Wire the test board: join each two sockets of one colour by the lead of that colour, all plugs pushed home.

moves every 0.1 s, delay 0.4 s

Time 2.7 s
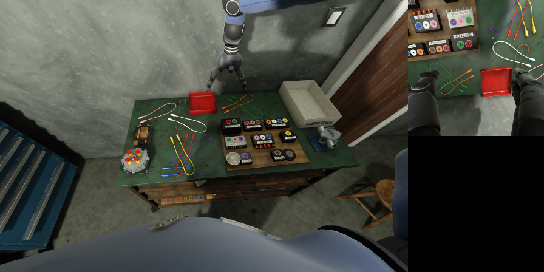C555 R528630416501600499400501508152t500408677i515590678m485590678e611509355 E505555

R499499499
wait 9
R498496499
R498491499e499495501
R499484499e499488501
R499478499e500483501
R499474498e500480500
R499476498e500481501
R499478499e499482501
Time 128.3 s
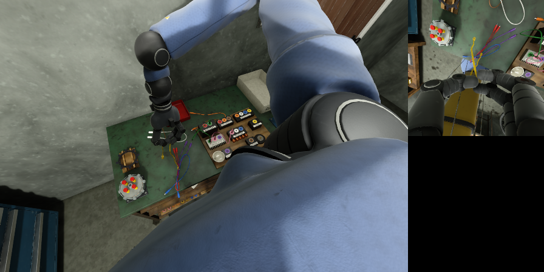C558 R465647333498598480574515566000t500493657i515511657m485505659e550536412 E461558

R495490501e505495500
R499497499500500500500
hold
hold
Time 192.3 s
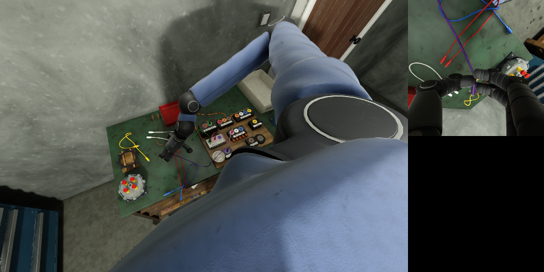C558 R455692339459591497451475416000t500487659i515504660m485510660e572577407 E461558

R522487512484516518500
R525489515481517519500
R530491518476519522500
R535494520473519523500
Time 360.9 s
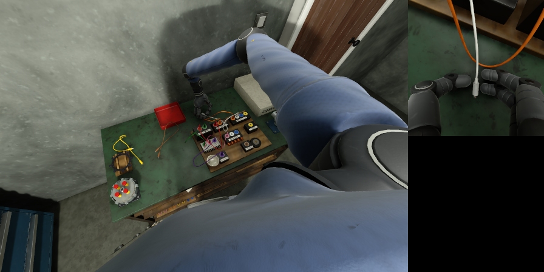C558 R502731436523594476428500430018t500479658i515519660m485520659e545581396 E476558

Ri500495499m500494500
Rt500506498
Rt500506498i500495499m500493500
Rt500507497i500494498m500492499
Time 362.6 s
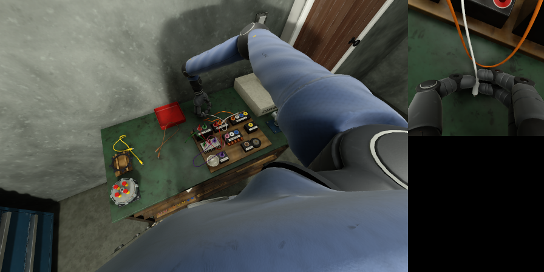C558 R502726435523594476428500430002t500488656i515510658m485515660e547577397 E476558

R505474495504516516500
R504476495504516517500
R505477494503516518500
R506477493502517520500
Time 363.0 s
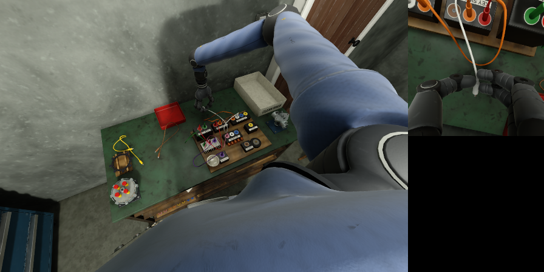C558 R503710434509598481417497445001t500489656i515510658m485515660e570565398 E476558

R507478492501517521500e569510467
R508478491500518523500e567510463
R509478490497519525500e566513457
R511477489496519527500e563516453
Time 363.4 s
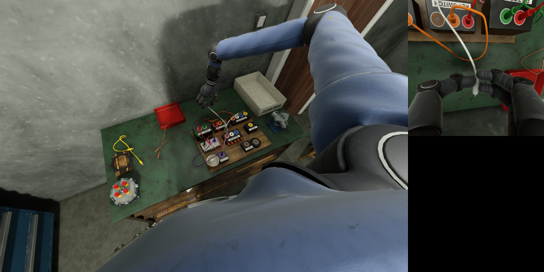C558 R504700433482598489409479465001t500489657i515509659m485515660e601563390 E476558

R514478487493519529500e558515451
R517481483490519530500e551514452
R518483481488518530500e543510456
R519487479485516528500
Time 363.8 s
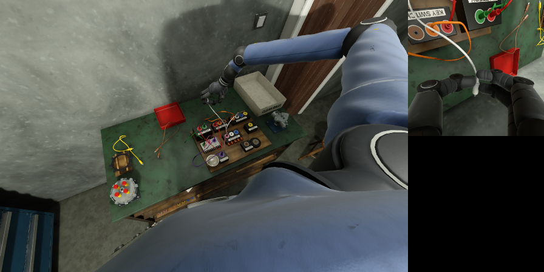C558 R506690430450586498414450491001t500489657i515509659m485515660e630567374 E476558

R521490477482515527500
R524493472477514525500
R529497467471513523500
R532499464467512517500
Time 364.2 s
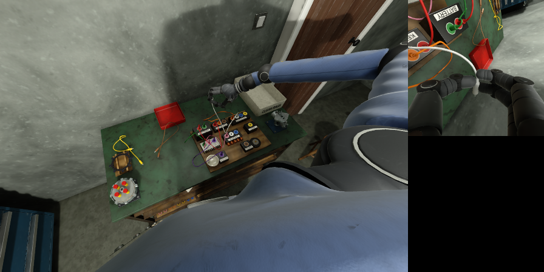C558 R511681424420559506443421522001t500489657i515509659m485515661e652571355 E476558

R533502461465511510500
R532505460464510507500
R533509459465509506500
R527522466468508505500
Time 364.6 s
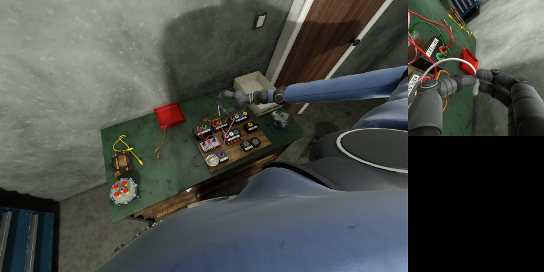C558 R521677413406531510481422559001t500489657i515509659m485515661e662574342 E476558

R519540476470508504500
R510548487479505503500e487526513
R504547494489502501500
R500536498496501500500
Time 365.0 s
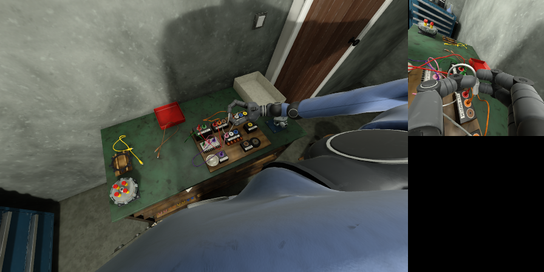C558 R535679396404526511501463593001t500489657i515509659m485515661e670569331 E476558

R500525497
R500513497
hold
hold
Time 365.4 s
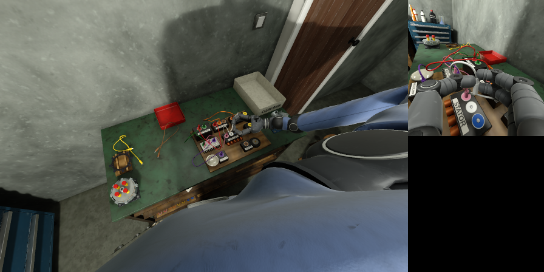C558 R541699389404525510509496599001t500489657i515509659m485515661e666579334 E476558

hold
hold
hold
hold
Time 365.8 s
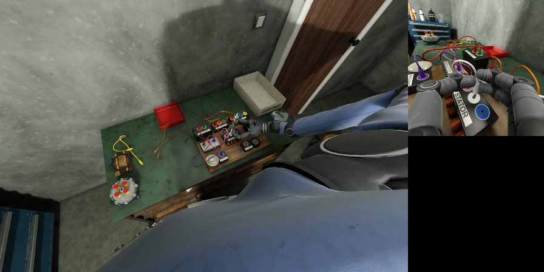C558 R541707389404525510510497599001t500489657i515509659m485515661e664584336 E476558

R497502498499500500500
R496506499
R496506499
R497504499
R498503499
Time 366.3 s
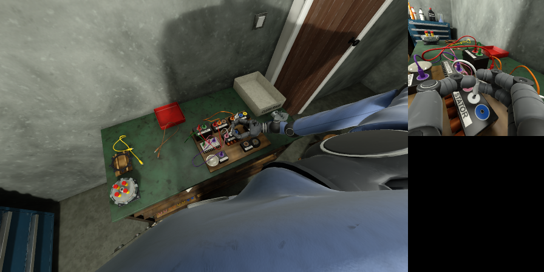C558 R541707389404526510510497599001t500489657i515509659m485515661e664584336 E476558

R498502499
R498501499
hold
R501500499
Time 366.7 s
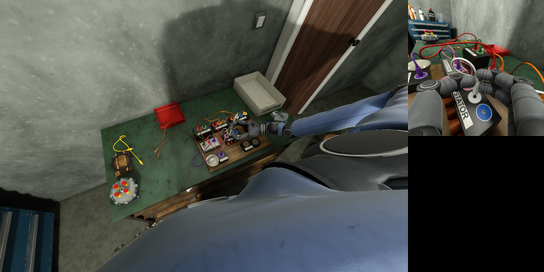C558 R540710389404526510510498599001t500489657i515509659m485515661e662587337 E476558

R503501498
R504500498t500510495m500488494
R504499498
R504499498i500493497
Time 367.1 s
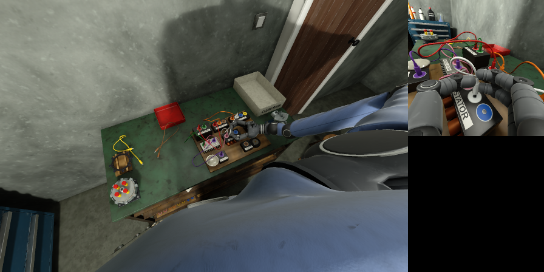C558 R539711389404526510510498599001t500489657i515509659m485515661e662588337 E476558

R504499498
R503500498
hold
Rm500488494
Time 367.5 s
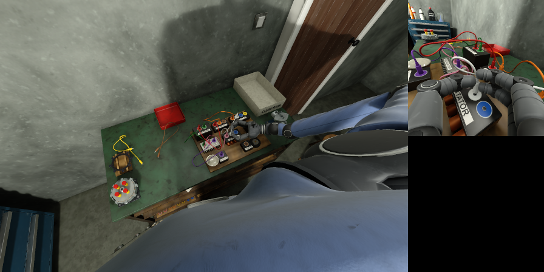C558 R541711389404526510510498599000t500489657i515509658m485515661e662588337 E476558

hold
Rt500511494
hold
Rt500513492i500491495m500486492
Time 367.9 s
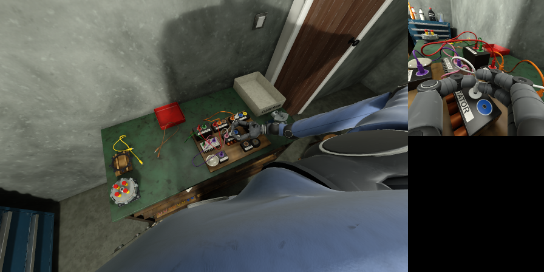C558 R542711389404526510510498599000t500489658i515508658m485514661e663587337 E476558

R500500499499500501500t500518488i500487492m500482489
R500500499499500502500m500481489
R500502499t500518487i500487492
R501504499t500518487
R501505499
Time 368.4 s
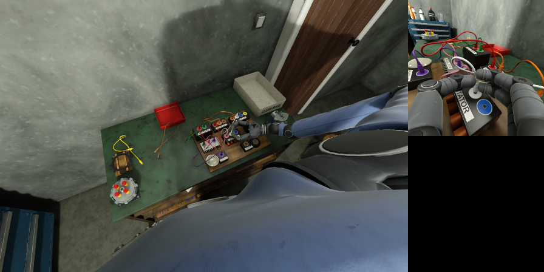C558 R542711389404525510510498599000t500489658i515508658m485514661e663587337 E476558

R501507499
R501509498
R502510498
R501507499
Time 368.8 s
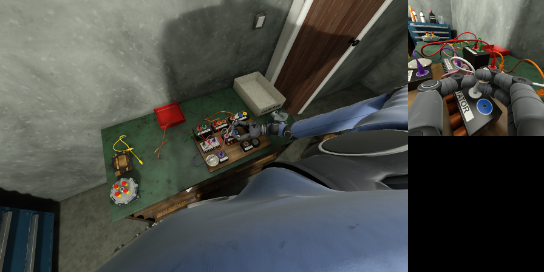C558 R542711389403524510510499600000t500489658i515507658m485514661e662589337 E476558

hold
hold
R500503499
R500500499t500518488
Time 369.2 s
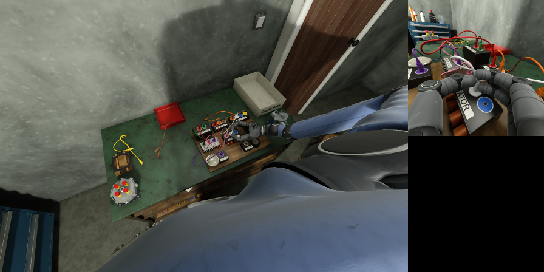C558 R542713389403524510510499600000t500489658i515507658m485514661e661590338 E476558

Rt500512492i500493496m500487493
Rt500499498i500504500m500498497
R499500498t500490501i500512502m500505499
R499500498t500489501i500513502m500507499
Rt500489502i500512502m500507500
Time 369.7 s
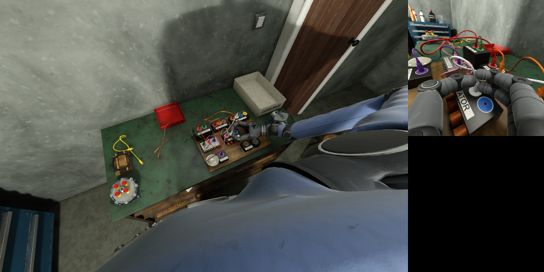C558 R542713389403524510510499599000t500489658i515507658m485514661e662590337 E476558

Rt500496501i500505501m500504501
Ri500501500m500501500
Rt500501500i500499500
Rt500501500m500499500
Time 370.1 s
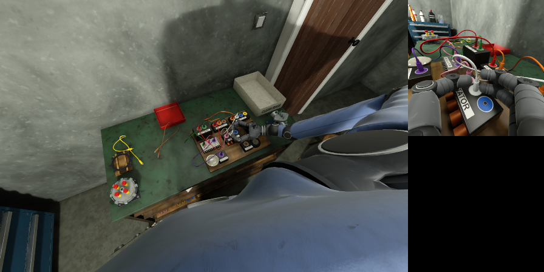C558 R542713389403524510510499599016t500480658i515518660m485519660e661590337 E476558

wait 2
R505486498t500499500i500501500m500501500
R510471497502500499500
R505458497510498493500
R493451496518494486500
R477457494523490480500
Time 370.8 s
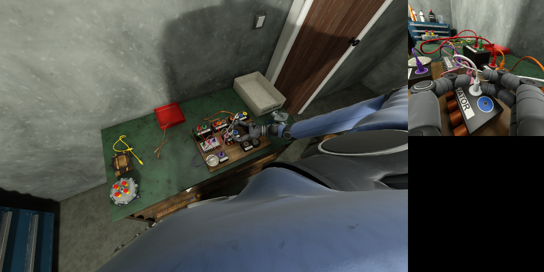C558 R542713389403524510510499599020t500478659i515520660m485520660e661590337 E476558

R463468492526486477500
R457478491526483475500
R456486492525481475500
R457491492524478475500
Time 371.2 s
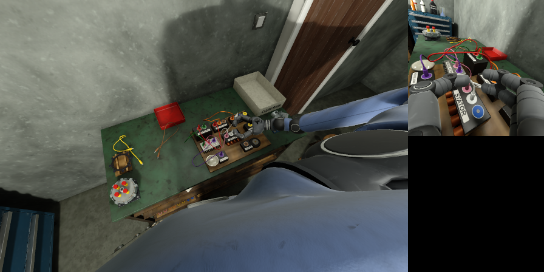C558 R543697388406533511506484598022t500477659i515521660m485521660e669573331 E476558

R458493491523475475500e475511535
R458494491521473475500
R458495491520471475500
R461497492517471477500
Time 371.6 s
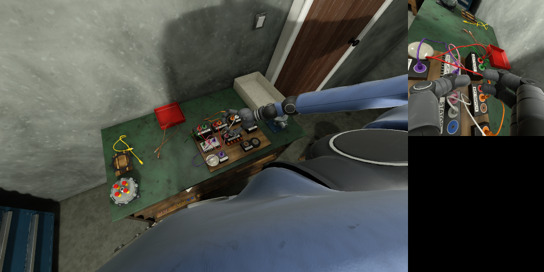C558 R529688385418557509476453585022t500477659i515521660m485521660e670567333 E476558

R463498493513472480500
R467498493511473482500e439506552
R468498492509473483500e436502550
R468499493507473484500e432502546
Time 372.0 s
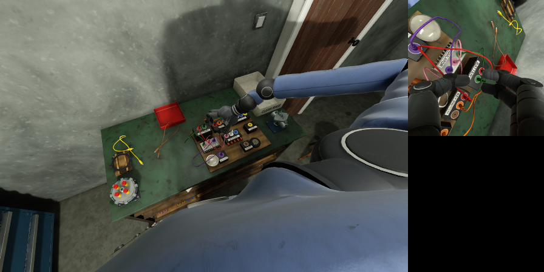C558 R511686381441580506431446548022t500477659i515521660m485521660e655574351 E476558

R468500492506472484500e429499543
R468499492505471485500e426497538
R466499492504469486500e424496533
R464500491503466486500e422495529
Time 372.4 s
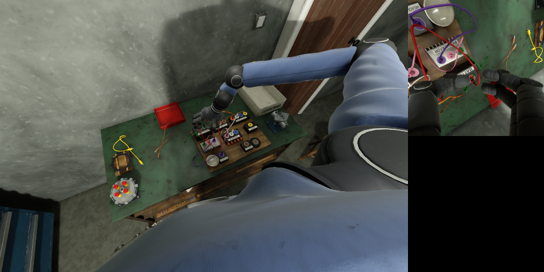C558 R496686378466594503406466495022t500477659i515521660m485521660e630577373 E476558

R463501490502464488500e424493523
R460500490501462491500e431493517
R459500490500461494500e439496511
R459499490500460497500e449497507
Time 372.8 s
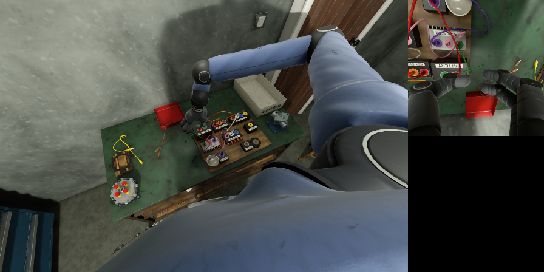C558 R485686376484599502411486456022t500477659i515521660m485521660e599576389 E476558

R458500490500459499500e451488506
R457502490500459500500e447470506
R457506491501460501500e447476502
R456512491501461501500e452494498
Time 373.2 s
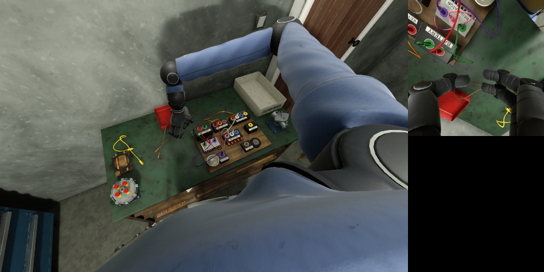C558 R467686372499600500455500411022t500477659i515521660m485521660e569573397 E476558

R458519490500462500500e454506495
R460525492500464501500e457510493
R463532492500466501500e459516491
R469537493501470501500e468527490
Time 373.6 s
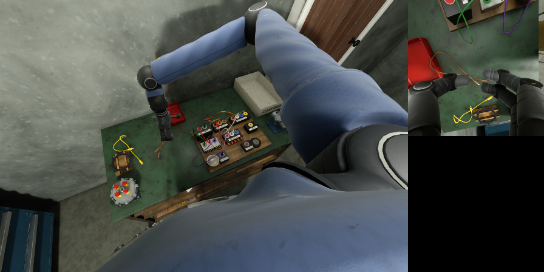C558 R451687369500600500509500400022t500477659i515521660m485521660e544564399 E476558

R474538493501477501500e476530490
R481531495500489501500
R488521497
R496510498
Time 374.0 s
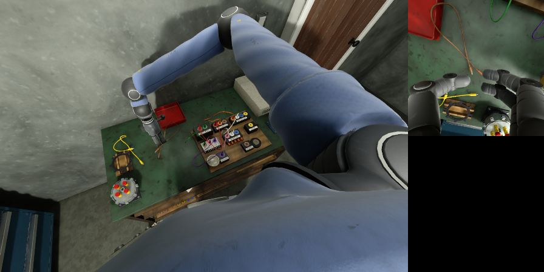C558 R431699366501600500566499425022t500477659i515521660m485521660e524568396 E476558

hold
R500499498
hold
hold
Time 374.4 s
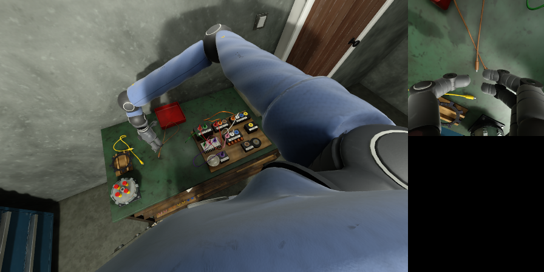C558 R423712364501600499581499441022t500477659i515521660m485521660e515578392 E476558

hold
hold
hold
R500499499
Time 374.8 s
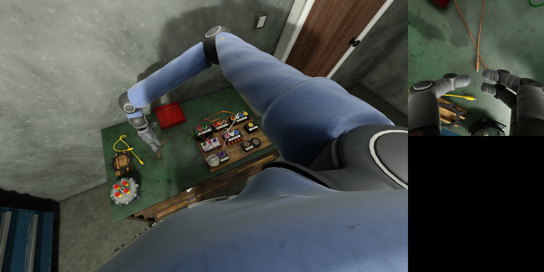C558 R422714363500600500581500441022t500477659i515521660m485521660e514579392 E476558

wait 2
R503508505498499496500
R507517511495497492500
R507524512494496492500
R507528511495497493500
R505526506498498496500
R502519501
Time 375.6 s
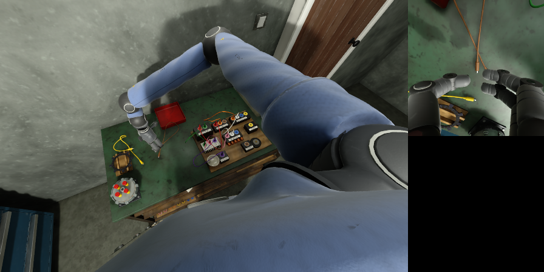C558 R423716365502600498581497441022t500477659i515521660m485521660e513579392 E476558

R500513499
R499508499
hold
R500502498500500499500
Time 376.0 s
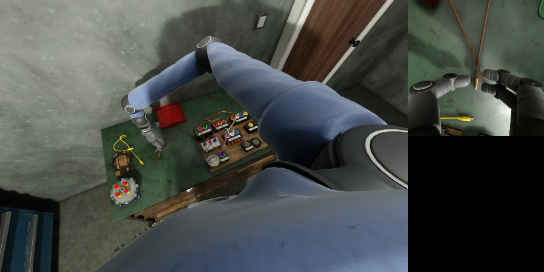C558 R426727369513599491583484446022t500477659i515521660m485521660e508586388 E476558

hold
Rt500498502
hold
Rt500497503
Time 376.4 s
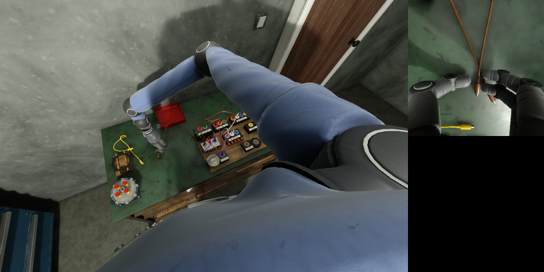C558 R426731370512599492583485446021t500478657i515521660m485521660e507588387 E476558

hold
R500500498t500496503
R500499497t500500502i500497500m500497500
R500502497t500501500i500497499m500498499
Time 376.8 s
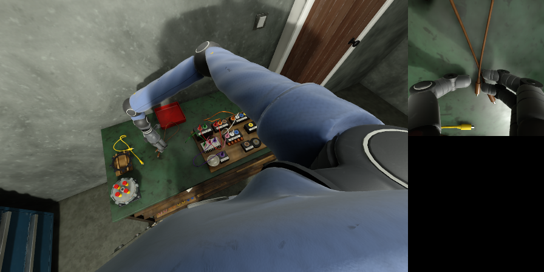C558 R426731370513599492583485446020t500479657i515521660m485521660e506588387 E476558

R501504497t500506498i500495498m500495498
R502505496t500509497i500493497m500493497
R503504496t500508497i500494497m500493497
R503503496t500507498i500494498m500493498
